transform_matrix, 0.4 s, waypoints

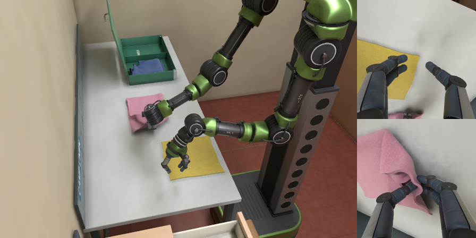R 592 -210 828, -2 -37 -93, 4 93 -37, 0, tips 0 -5 141, 12 9 144, -12 9 144. L 552 164 888, 5 1 -100, 98 17 5, 37, tips 0 28 146, 12 -27 147, -12 -27 147. Base. Camera 769 1068 1953, -19 -74 -65, -97 24 1
right matrix: -0.999 0.044 -0.017 0.592 0.047 0.929 -0.367 -0.210 0.000 -0.368 -0.930 0.828; gripper: 0.000; thumb: 0.000 -0.005 0.141; index: 0.012 0.009 0.144; middle: -0.012 0.009 0.144
left matrix: -0.167 0.985 0.050 0.552 0.986 0.167 0.007 0.164 -0.002 0.051 -0.999 0.888; gripper: 0.037; thumb: 0.000 0.028 0.146; index: 0.012 -0.027 0.147; middle: -0.012 -0.027 0.147
base: 0.000 0.000 0.000

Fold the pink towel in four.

right matrix: -0.999 0.043 -0.021 0.591 0.047 0.927 -0.373 -0.207 0.003 -0.373 -0.928 0.826; thumb: 0.000 0.015 0.128; index: 0.012 -0.010 0.134; middle: -0.012 -0.010 0.135
left matrix: -0.167 0.985 0.050 0.552 0.986 0.167 0.006 0.164 -0.002 0.051 -0.999 0.888; middle: -0.012 -0.026 0.147
